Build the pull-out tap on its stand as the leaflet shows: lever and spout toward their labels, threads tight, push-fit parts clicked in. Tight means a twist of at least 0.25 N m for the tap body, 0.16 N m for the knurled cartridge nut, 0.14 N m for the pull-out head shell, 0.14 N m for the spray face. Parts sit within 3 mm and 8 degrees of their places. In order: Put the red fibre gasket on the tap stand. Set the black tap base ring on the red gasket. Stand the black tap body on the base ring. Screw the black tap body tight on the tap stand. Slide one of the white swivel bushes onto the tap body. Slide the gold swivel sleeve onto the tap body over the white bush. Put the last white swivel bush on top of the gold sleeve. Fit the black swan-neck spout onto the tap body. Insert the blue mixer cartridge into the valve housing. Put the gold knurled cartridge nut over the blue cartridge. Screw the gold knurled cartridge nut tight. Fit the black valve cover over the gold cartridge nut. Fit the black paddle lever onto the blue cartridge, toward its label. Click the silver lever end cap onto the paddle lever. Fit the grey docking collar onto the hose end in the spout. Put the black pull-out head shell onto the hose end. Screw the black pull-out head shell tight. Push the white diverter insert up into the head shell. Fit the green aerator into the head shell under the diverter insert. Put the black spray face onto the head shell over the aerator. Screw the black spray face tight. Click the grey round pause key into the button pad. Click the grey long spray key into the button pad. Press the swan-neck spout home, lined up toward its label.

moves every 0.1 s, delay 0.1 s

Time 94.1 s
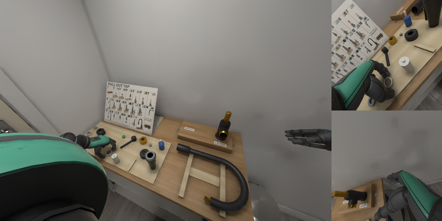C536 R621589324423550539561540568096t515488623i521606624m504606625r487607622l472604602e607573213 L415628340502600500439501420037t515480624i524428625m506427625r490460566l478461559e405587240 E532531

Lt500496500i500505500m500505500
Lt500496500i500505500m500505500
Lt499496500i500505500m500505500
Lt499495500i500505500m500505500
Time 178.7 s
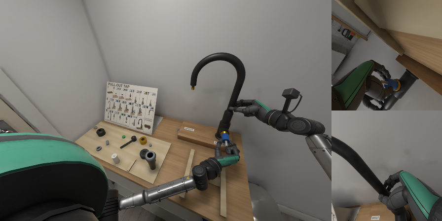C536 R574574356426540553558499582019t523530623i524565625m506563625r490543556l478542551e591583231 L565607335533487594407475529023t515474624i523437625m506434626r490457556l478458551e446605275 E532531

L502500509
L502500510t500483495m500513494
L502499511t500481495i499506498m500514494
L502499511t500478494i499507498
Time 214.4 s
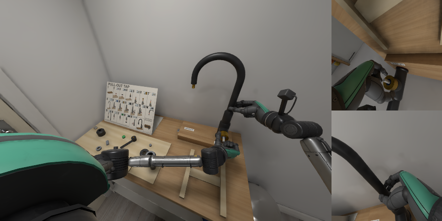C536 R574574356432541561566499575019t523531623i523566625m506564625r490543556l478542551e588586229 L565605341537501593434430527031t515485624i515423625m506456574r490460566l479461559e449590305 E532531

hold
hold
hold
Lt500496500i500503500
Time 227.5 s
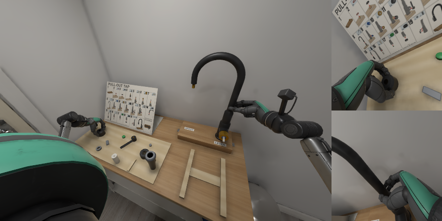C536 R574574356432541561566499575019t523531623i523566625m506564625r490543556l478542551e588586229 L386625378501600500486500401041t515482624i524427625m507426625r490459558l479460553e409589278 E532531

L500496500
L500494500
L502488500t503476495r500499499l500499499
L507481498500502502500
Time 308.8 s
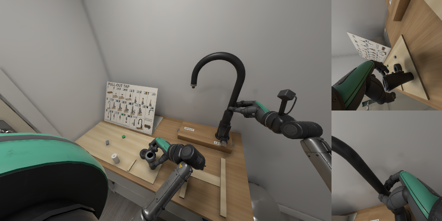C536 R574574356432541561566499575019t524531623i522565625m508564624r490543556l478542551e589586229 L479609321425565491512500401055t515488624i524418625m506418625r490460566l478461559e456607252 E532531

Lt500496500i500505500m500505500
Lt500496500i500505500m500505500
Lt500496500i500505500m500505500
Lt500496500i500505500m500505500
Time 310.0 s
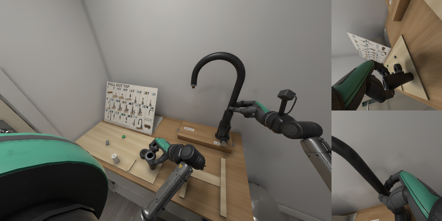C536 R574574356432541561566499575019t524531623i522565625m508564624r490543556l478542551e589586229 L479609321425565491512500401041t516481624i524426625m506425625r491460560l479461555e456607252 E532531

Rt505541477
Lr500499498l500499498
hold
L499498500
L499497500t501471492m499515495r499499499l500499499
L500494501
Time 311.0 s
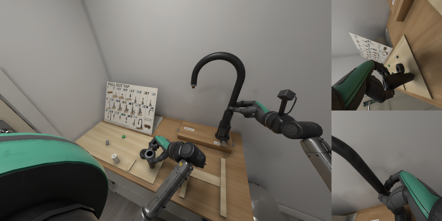C536 R574574356432541561566499575019t525531623i522565625m508564624r490543556l478542551e589586229 L479605321424564493510501401041t515481624i523426626m506425625r490458557l478459551e458607253 E532531

L504488517507517515500
L506494523508520521500
L508497525507521527500
L510496526505518534500
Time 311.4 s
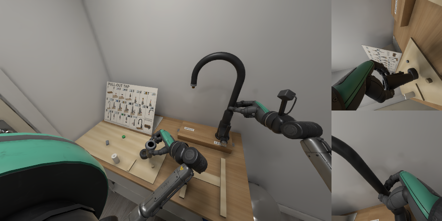C536 R574574356432541561566499575019t525531623i522565625m508564624r490543556l478542551e589586229 L481598330412542520483510402041t515481624i523426626m506425625r490458556l478458551e449607260 E532531

L512493526502513539500
L514489525498508541500
L515486523495504542500
L515483521493501542500e504495526
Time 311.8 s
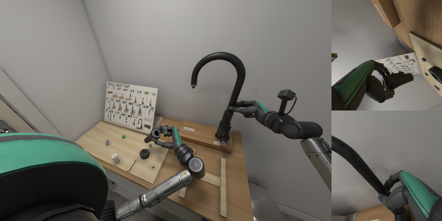C536 R574574356432541561566499575019t525531623i522565625m508564624r490543556l478542551e589586229 L486593341407490536465494407041t515481624i523426626m506425625r490458556l478458551e447606271 E532531

L515482519492499542500
L515480518491498542500
L516480517491498542500
L516479518491498542500
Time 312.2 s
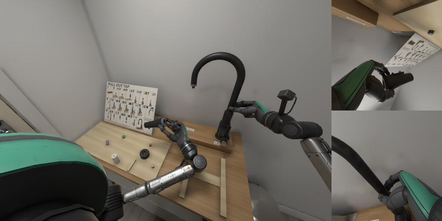C536 R574574356432541561566499575019t525531623i522565625m508564624r490543556l478542551e589586229 L493584349424448538476468408041t515481624i523426626m506425625r490458556l478458551e448604278 E532531

L516480519492499542500
L517482520494499542500
L518485521496499543500
L519489521498498543500
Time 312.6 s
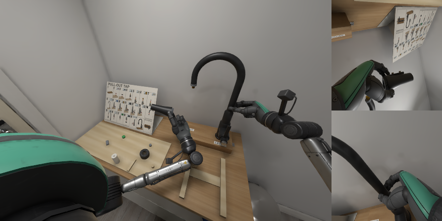C536 R574574356432541561566499575019t525531623i522565625m508564624r490543556l478542551e589586229 L503574358471416545508451413041t515481624i523426626m506425625r490458556l478458551e444601286 E532531

L520494520500498543500e485488520
L522500519502496542500
L522506518503494540500
L522510515503493536500
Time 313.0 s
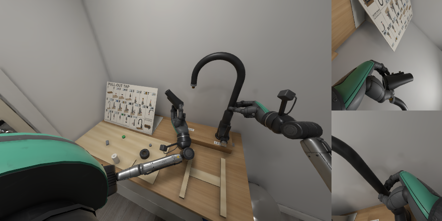C536 R574574356432541561566499575019t525531623i522565625m508564624r490543556l478542551e589586229 L512572365517412545535463414041t515481624i523426626m506425625r490458556l478458551e440597292 E532531

L520512512503492532500
L519512510503493527500
L518510510502494522500
L517506510501495515500
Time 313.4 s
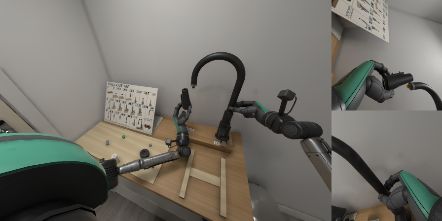C536 R574574356432541561566499575019t525531623i522565625m508564624r490543556l478542551e589586229 L523578372553428545557491419041t514481624i523426626m506425625r490458556l478458551e441595297 E532531

L514501509501497509500
L508499505501498504500
hold
L500500500499500500500
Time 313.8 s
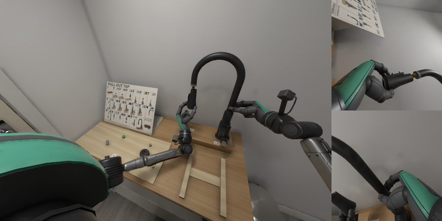C536 R574574356432541561566499575019t525531623i522565625m508564624r490543556l478542551e589586229 L529579374559434547562499421041t514481624i523426626m506425625r490458556l478458551e445595298 E532531

hold
hold
L499498501502499498500
L498496500503497497500
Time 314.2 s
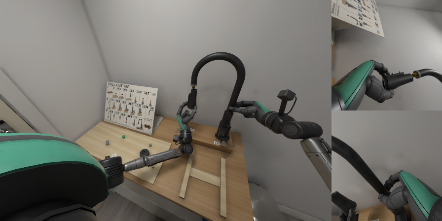C536 R574574356432541561566499575019t525531623i522565625m508564624r490543556l478542551e589586229 L529579374559435547562499421041t514481624i523426626m506425625r490458556l478458551e445595298 E532531

L499495500503497496500
L499496500502498497500
hold
hold
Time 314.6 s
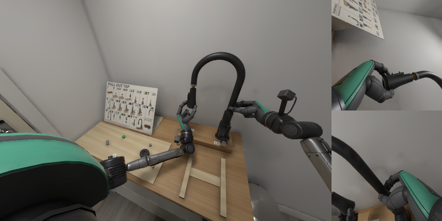C536 R574574356432541561566499575019t525531623i522565625m508564624r490543556l478542551e589586229 L528577374554430547564499423041t514481624i523426626m506425625r490458556l478458551e448595298 E532531

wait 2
L500499501
L500498501
L500497501
L499495500
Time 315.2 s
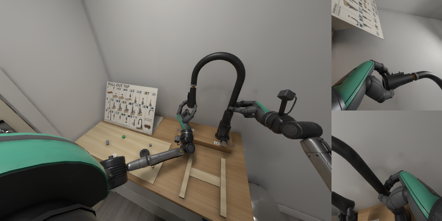C536 R574574356432541561566499575019t525531623i522565625m508564624r490543556l478542551e589586229 L528577375554430547564499423041t514481624i523426626m506425625r490458556l478458551e448595298 E532531

L499495500
L500496500
L500495500t504471492r500499500
L500494500
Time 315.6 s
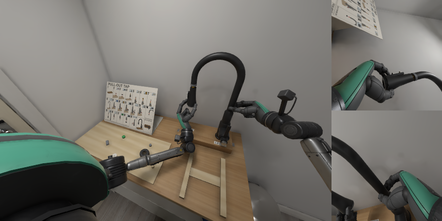C536 R574574356432541561566499575019t525531623i522565625m508564624r490543556l478542551e589586229 L528575375554430547564499423041t514481624i523426626m506425625r490458556l478458551e447595298 E532531

L499496500
L499496501
hold
hold
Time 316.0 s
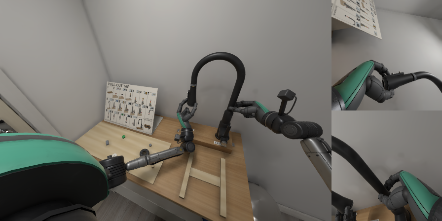C536 R574574356432541561566499575019t525531623i522565625m508564624r490543556l478542551e589586229 L528574374555430547564499423041t514482624i523427625m505425625r490457556l478458551e447595298 E532531

L501497500500491500500
L502497499501482500500
L503496498501475499500
L503496499501471499500
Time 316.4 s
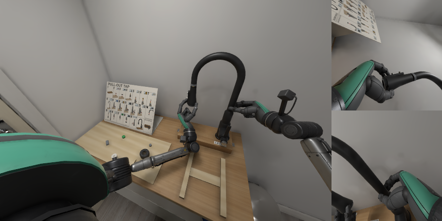C536 R574574356432541561566499575019t525531623i522565625m508564624r490543556l478542551e589586229 L528574374544430557579499438041t514482624i523427625m505426625r490457556l478458551e456596296 E532531

L503496499500473500500
L503496499500478500500
L502496500500487499500
L500496501500494499500
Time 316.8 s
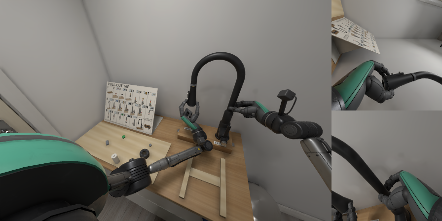C536 R574574356432541561566499575019t525531623i522565625m508564624r490543556l478542551e589586229 L529574374525430567594499465041t514482624i523427625m505426625r490457556l478458551e471595295 E532531

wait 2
Lt504477495i500510498m500510498
L500497502t501492499i500503499m500503499
Lt500501500i500499500m500499500
Lt500501500i499499500m500499500
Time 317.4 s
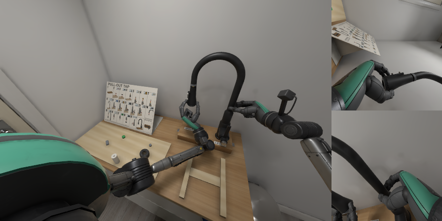C536 R574574356432541561566499575019t525531623i522565625m508564624r490543556l478542551e589586229 L529574374523430568594499466042t514484624i523427625m505426625r490457556l478458551e472594295 E532531

Lt500501500i500498500m500498500
L499500501t500502500i500498500m500497500
Lt500505500i500494500m500494500r500501501l500501501
Lt501510500i500489500m500490500r500500503
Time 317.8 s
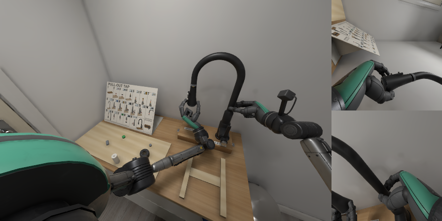C536 R574574356432541561566499575019t525531623i522565625m508564624r490543556l478542551e589586229 L529573374523430568594499466048t514486624i523424625m505423625r490457556l478458551e472594295 E532531

Lt501507500i500491500m501492500r500502506l501502505
Lt501503500r500501503l501501503
Lr500503504l501501505
Lr500502503l500501504
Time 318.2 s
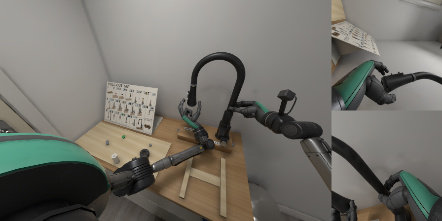C536 R574574356432541561566499575019t525531623i522565625m508564624r490543556l478542551e589586229 L529573374523430568594499466065t515494624i523414625m506414625r490459561l479460555e472594295 E532531

L500502500t500499500r500501503l500501504
L500508500r500500502l500500502
L500514500500501500500
L499517500499505501500r500499501
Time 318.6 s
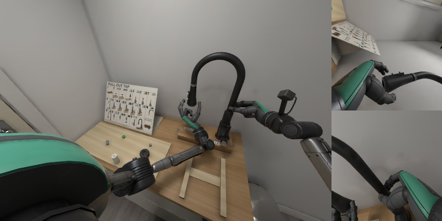C536 R574574356432541561566499575019t525531623i522565625m508564624r490543556l478542551e589586229 L529575374523430568594498466064t515493624i523414625m506414625r490461565l478461559e472594295 E532531

L499517500497511502500r500499501
L498513500494518504500
L499508499493524505500
L500504499493524505500
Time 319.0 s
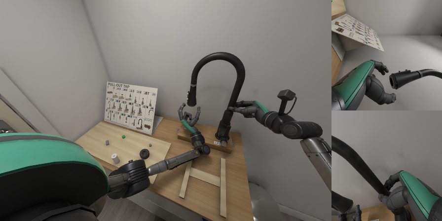C536 R574574356432541561566499575019t525531623i522565625m508564624r490543556l478542551e589586229 L529582374535434566588499453064t515493624i523414625m506414625r490460566l478461559e465597294 E532531

L502502498494521504500e460498505
L504502498495517504500
L503502499496513503500
L502501500498507502500
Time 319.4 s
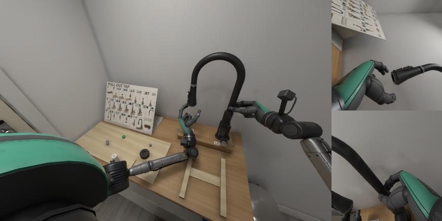C536 R574574356432541561566499575019t525531623i522565625m508564624r490543556l478542551e589586229 L531583373558442557570499428064t515493624i523414625m506414625r490460566l479461559e449597295 E532531

hold
hold
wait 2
L499499500
hold
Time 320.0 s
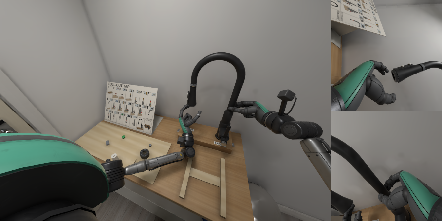C536 R574574356432541561566499575019t525531623i522565625m508564624r490543556l478542551e589586229 L532584373563444554565499424064t515493624i523414625m506414625r490460566l479461559e446596296 E532531

hold
hold
R499500501 L498495500500501500500
R499502501 L497491500
R499504501 L495492495501501499500
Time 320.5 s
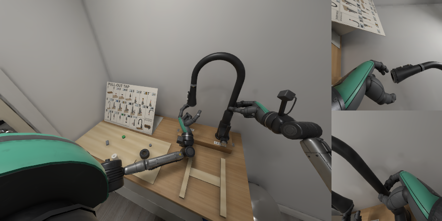C536 R574574356432541561566499575019t525531623i522565625m508564624r490543556l478542551e589586229 L531582373563444554565499424064t515493624i523414625m506414625r490460566l479461559e445596296 E532531

R499506502 L494496489
R499507502 L496499485
R499509501 L499499485
L503500486i501501500
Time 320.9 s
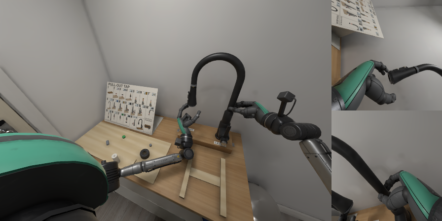C536 R574575356432540561566497575019t526531623i522565625m508564624r490543556l478542551e589586229 L530581368563443553564499423065t515493624i523412625m506414625r490460566l479461559e441597294 E532531

L506500488i501502500
L510500490
L512499492i499504500
L515499495
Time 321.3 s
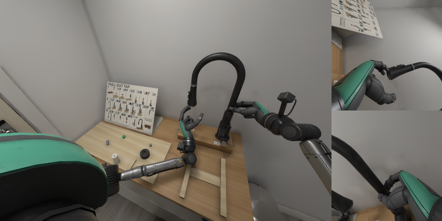C536 R574575356432540562566497575019t526531623i522565625m508564624r490543556l478542551e589586228 L532581363562443554565499424067t515493624i526408625m506414625r490460566l479461559e443598292 E532531

L518499498i498509501
L520499504i497511501
L519498510i496509501
L513500512
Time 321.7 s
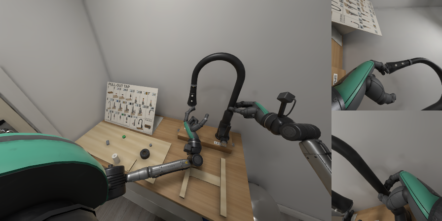C536 R574575356432539562566497575019t526531623i522566625m508564624r490543556l478542551e589586229 L539580363562443553565499424061t515493624i523419626m506414625r490460566l479461559e449599293 E532531

R499508502 L508500512i500499500
L505500515i500497500
L502500516i501495500
L498499517i501492500
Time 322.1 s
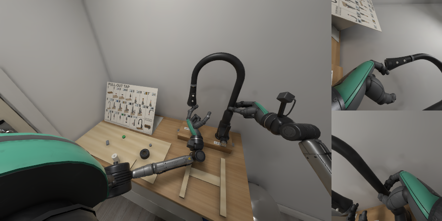C536 R574575356432539562566497575019t526531623i522566625m508564624r490543556l478542551e589586229 L542580368563443553564499423059t515493624i522422626m506414625r490460566l479461559e453598295 E532531

L494499517i502490500
L489498515i502488500
L486498512i503487499
L484499507i504489499
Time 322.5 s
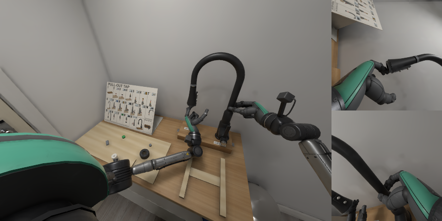C536 R574575356432539561566497575019t526531623i522565625m508564624r490543556l478542551e589586228 L539581373563443553564499423063t515492624i522414625m506414625r490460566l479461559e451596296 E532531

L484499503i504493499
L485498500i504496500
L486499497
L488501493i500503500
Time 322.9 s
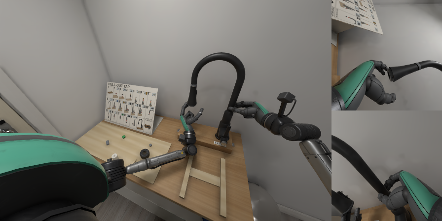C536 R574575356432540562566497575019t526531623i522566625m508564624r490543556l478542551e589586229 L533580373563443553564499423067t515493624i526408625m506414625r490460566l479461559e447596296 E532531

L491501490i498505500
L495501488i498505501
L498501488
L502501488
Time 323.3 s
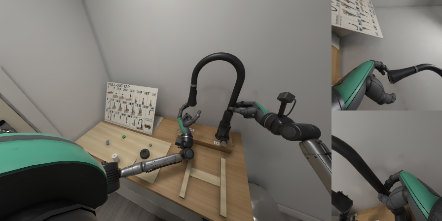C536 R574575356432540562566497575019t526531623i522566625m508564624r490543556l478542551e589586229 L530580368563443553564499423065t515493624i524411626m506414625r490460566l479461559e442597294 E532531

L505501487i499503500
L509501489i499504500
L512500492
L515499496i499506500
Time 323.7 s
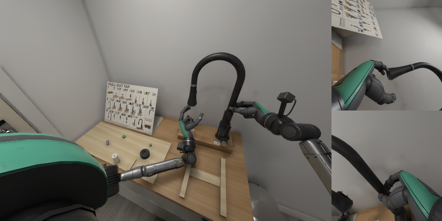C536 R574575356432540562566497575019t526531623i522566625m508564624r490543556l478542551e589586229 L532580363562443554565499424066t515493624i525409625m506414625r490460566l479461559e442598292 E532531

Rt502540478m497479490 L518499499i498509500
L520498505i498510500
L518499509i498505500
L512500511i500499500
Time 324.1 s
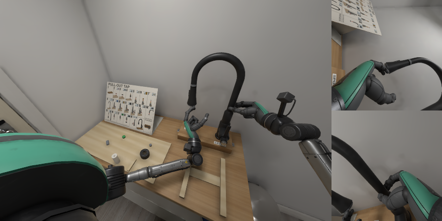C536 R574575356432540562566497575019t527531623i523565625m509564624r490543556l478542551e589586229 L538580363562443554565499424062t515493624i523418625m506414625r490460566l479461559e448599292 E532531

L508501512i500496500
L505500515i501494500
L502500517i501492500
L497499518i501490500
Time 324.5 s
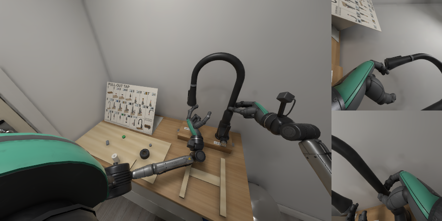C536 R574575356432540562566497575019t527531623i523565625m509564624r490543556l478542551e589586229 L542580367563443553564499423060t515493624i523421625m506414625r490460566l479461559e452598294 E532531

L493498518i502489500
L489498515i503488500
L486498512i503488500
L483498508500499500500i504490500
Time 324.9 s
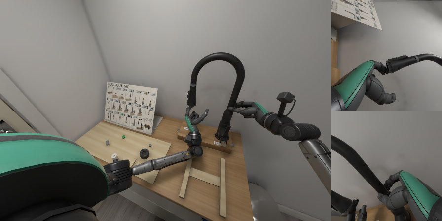C536 R574575356432540561566497575019t527531623i523565625m509564624r490543556l478542551e589586228 L540580372563443553564499423063t515492624i522415625m506414625r490460566l479461559e452597296 E532531

L483498504
L485499500
L487501497i502502500
L492501498i499506500
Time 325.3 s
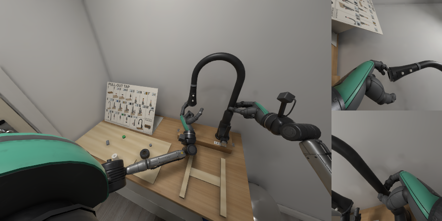C536 R574575356432540562566497575019t527531623i523565625m509564624r490543556l478542551e589586229 L533580373563443553564499423067t515492624i526407625m506414625r490460566l479461559e446597296 E532531

Li498506500
Li498504500
Li499503500
Li499503500
Li499504500
L501502501
L502503502i499504500
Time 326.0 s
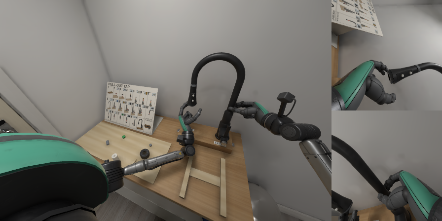C536 R574575356432540562566497575019t527531623i523565625m509564624r490543556l478542551e589586229 L532580373563443553564499423065t515493624i524412625m506414625r490460566l479461559e445597296 E532531

Rt500540478 Li499505500
hold
hold
L497501496i499506500
L495502491e490500499
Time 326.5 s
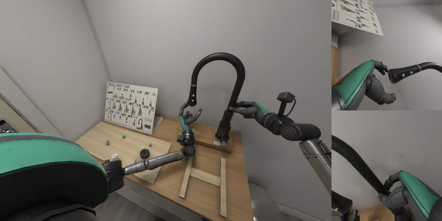C536 R574575356432540562566497575019t526531623i523565625m509564624r490543556l478542551e589586229 L532580373563443553564499423065t515493624i524412625m506414625r490460566l479461559e446597296 E532531

L495501487i499506501
L498500486
L502500486i500506500
L506500487i501507500
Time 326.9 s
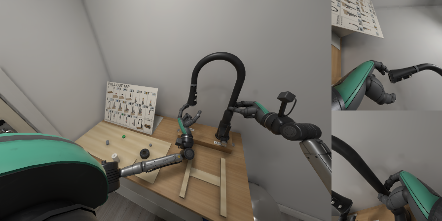C536 R574575356432540562566497575019t526531623i523565625m509564624r490543556l478542551e589586228 L530580367563444554564499423064t515493624i523413626m506414625r490460566l479461559e442597294 E532531

L510499488
L513499490
L516498495
L518498500i499506500
